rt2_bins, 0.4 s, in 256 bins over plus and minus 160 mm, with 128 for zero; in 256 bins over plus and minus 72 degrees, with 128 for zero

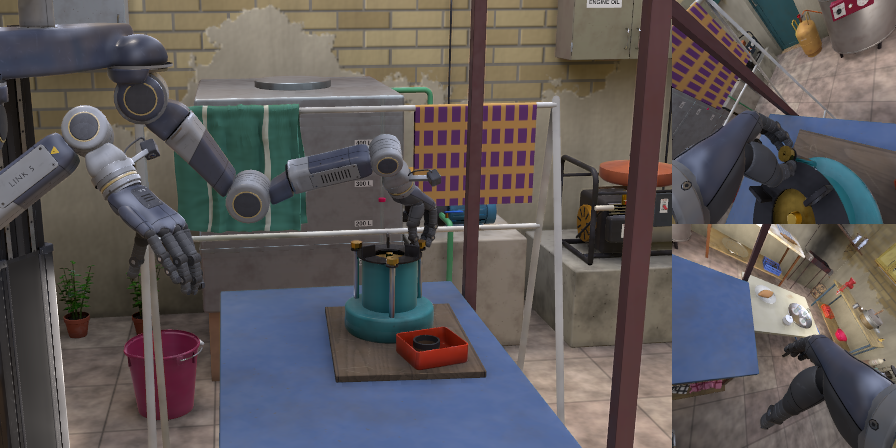R 462 -203 332, 0 0 -100, 100 0 0, 96, tips 15 -12 123, 21 106 124, 4 106 125, -13 107 122, -28 104 102. L 545 563 200, 0 0 -100, -18 -98 0, 20, tips 15 -28 124, 24 -62 126, 6 -64 125, -10 -40 66, -21 -39 59. Base. Camera 1268 -1162 735, -46 85 -26, 88 48 -1

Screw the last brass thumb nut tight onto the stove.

0 128 128 128 128 128 128 0 128 128 128 128 128 128 128 128 128 128 128 128 128 128 128 127 127 128 127 128 45 247 128 124 126 128 131 127 128 131 127 128 128 125 128 128 125 128 128 128
